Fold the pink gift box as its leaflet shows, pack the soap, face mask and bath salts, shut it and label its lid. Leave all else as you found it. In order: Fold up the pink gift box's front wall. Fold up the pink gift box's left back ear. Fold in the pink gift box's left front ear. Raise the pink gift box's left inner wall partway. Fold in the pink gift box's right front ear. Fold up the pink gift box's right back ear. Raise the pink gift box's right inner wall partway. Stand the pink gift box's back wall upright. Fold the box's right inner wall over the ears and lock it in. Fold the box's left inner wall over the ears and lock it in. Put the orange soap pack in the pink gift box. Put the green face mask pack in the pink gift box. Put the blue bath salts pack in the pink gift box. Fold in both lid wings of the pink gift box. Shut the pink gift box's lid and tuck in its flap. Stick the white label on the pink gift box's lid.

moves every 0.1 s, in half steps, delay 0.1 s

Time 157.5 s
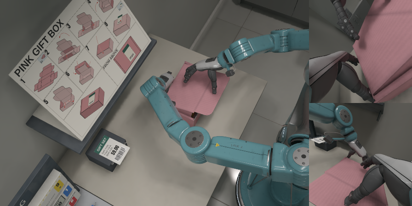C562 R528815430479591464412498548096t515487622i521606624m504607625e611805474 L492832435487599506456500410096t515513623i521394624m504393625e519771352

R520562489511500518500t499501500
R518542491513500523500t499501500
R514526493515500529500t499501500
R508522494517500531500t499502500
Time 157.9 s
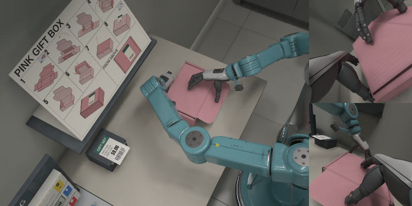C562 R531825428464589471414481547096t516488622i521606624m504607625e623813473 L492832435487599506456500410096t515513623i521394624m504393625e519771351

R502524498517500529500t499503500m500499500
R496520502513500523500t498503500
R492516504509500516500t498504501 L498500500
R492510506506500510500
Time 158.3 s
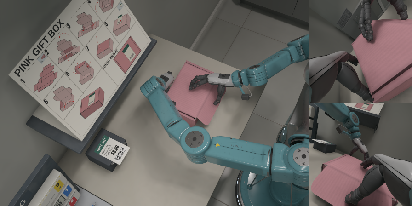C562 R531828428449583479419461543096t517491623i521606624m504606625e632816472 L492832435487599506456500410096t515513623i521394624m504393625e519771352

R494508504504502506500
R508506496
R520508489
R527506487500500500500t497502500e516504499
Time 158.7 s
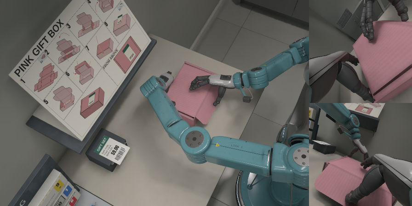C562 R533828427446582481420457543096t517492623i521606624m504606625e634818471 L492832435487599506456500410096t515513623i521394624m504393625e519771352

R525500487
R523500487
R518498489500502498500t498500500
R502494496
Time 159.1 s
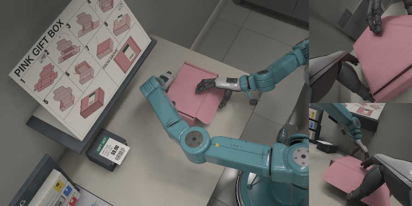C562 R538829424446582481420458543096t514494623i521606624m504606625e637819470 L492832435487599506456500410096t515513623i521394624m504393625e519771352

R488492504498500498500t501496500
R482494507502500502500t501495500
R484496507506500510500t501495499
R486498507509500516500t501498500
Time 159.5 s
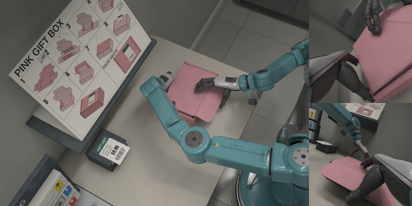C562 R536827425446582482421457543096t514487623i521606624m504606625e636819469 L492832435487599506457500410096t514513623i521394624m504393625e519771352

R486500509511500518500
R486494509507500516500t501503501 Lt501499500i501500500
R484488509504500508500 Lt502499501i502499500
R477480513500500500500t500507502
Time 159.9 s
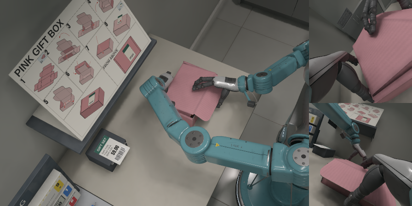C562 R533826426437576486426446540096t516483621i521606624m504606625e638819469 L492832435487599506457500410096t514512623i520395624m504393625e519771352

R471476517496500492500t500508503e463482517 Lt503500500
R469476519492500488500t499509503e455478520 Li503499500
R469478519491502484500t499509503e453478516
R469484519491502482500t499509502 Li503499500
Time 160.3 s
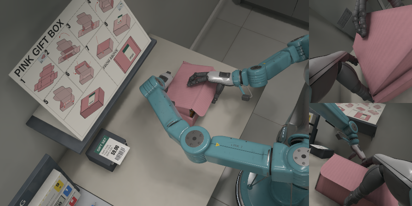C562 R529822429442580483422453542096t516485622i521606624m504606625e631816471 L491832435487599506457500410096t515512623i520395624m504393625e519771352

R467488517491500482500t499508502 Li503499500
R469492517489500480500 Lt502500500i503499500
R471496517489500480500t500506501
R471498517489500480500 Lt502499500
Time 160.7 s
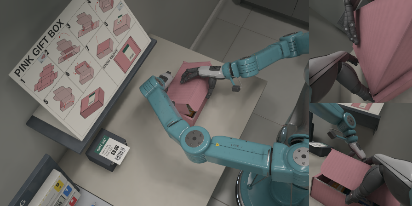C562 R523820432454586477417467545096t515490623i521606624m504607625e622812473 L491832435487599506457500410096t515512623i521395624m504393625e519771352

R475500515491500482500 Lt502498500
R484498509494500490500 Lt502497500i503498499
Lt502497500
R498500502t500500499 Lt503498501
